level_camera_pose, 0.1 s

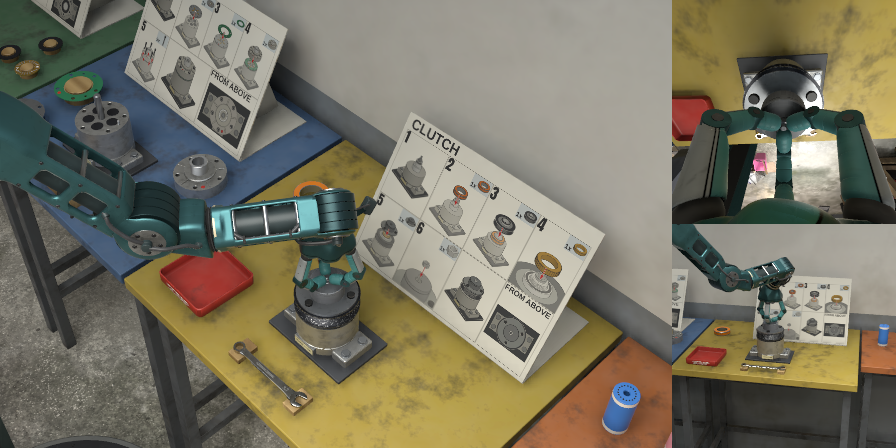R -14 1208 1026, 1 100 0, 19 0 -98, 8, tips 0 -13 136, 11 6 136, -10 6 136. Camera 2177, 0 72 69, 100 0 0
R496802507501600500519500402008t500500500i500500500m500500500

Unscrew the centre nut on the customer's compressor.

R496802507501600500561500421000t500507495i491494493m509494493
